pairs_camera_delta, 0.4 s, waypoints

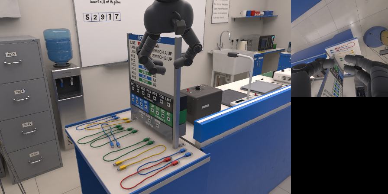R 62 -76 572, 8 75 65, -98 16 -7, 24, tips 0 -24 158, 15 22 160, -15 22 160. Base. Camera 1464, -2 -94 -34

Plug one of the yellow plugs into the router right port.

position x=-40 y=+11 z=+66 rotation rx=+6.4 ry=-18.1 rz=-16.2 grip=-1 thumb thumb_x=+0 thumb_y=+0 thumb_z=+0 index index_x=+0 index_y=+0 index_z=+0 middle middle_x=+0 middle_y=+0 middle_z=+0 | base forward=+0 left=+0 turn_left=+0.0
